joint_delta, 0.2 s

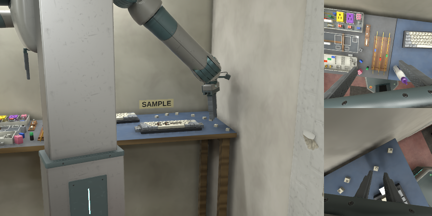R joints -12 45 31 74 39 -91 108, 286 -777 856, -9 -6 -99, -62 78 1, 33. L joints 77 14 -87 96 77 -91 81, 568 -18 1073, 0 0 -100, 0 -100 0, 128. Torso joints 916. Base. Camera -1197 268 1334, 87 -44 -24, -45 -89 0

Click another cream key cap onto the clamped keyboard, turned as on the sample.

R520496490448480533505500 B500500500
